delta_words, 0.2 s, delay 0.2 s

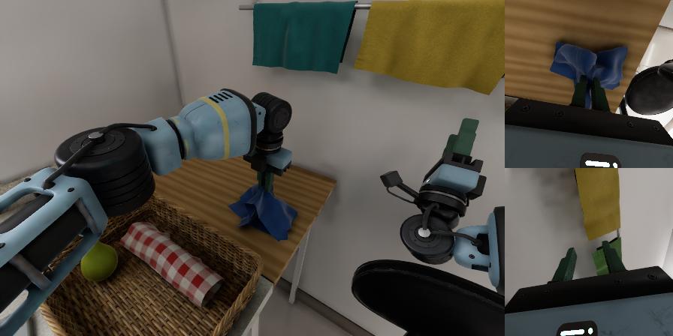R 385 185 374, 45 -61 65, -35 -79 -50, 47. L 34 383 465, -1 100 5, 80 4 -59, 11. Base. Head 10 35. Camera 1391, 0 57 82, 100 0 0

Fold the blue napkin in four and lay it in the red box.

R right 0 L right 14 up 25 away 22 tipaway 7 tipright 6 close 4 E500499
